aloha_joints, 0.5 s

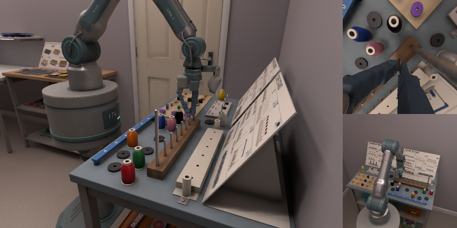R joints 5 36 107 0 37 65, 558 -49 90, 0 0 -100, 94 34 0, 6. Torso joints 236. Base. Camera 716 -834 395, -27 89 -37, 95 30 1
[0.092, 0.630, 1.870, -0.005, 0.639, 1.137, 0.07, 0.236, 0.000, 0.000, 0.000]

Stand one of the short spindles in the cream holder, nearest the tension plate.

[0.167, 0.644, 1.710, -0.004, 0.788, 1.060, 0.00, 0.236, 0.000, 0.000, 0.000]
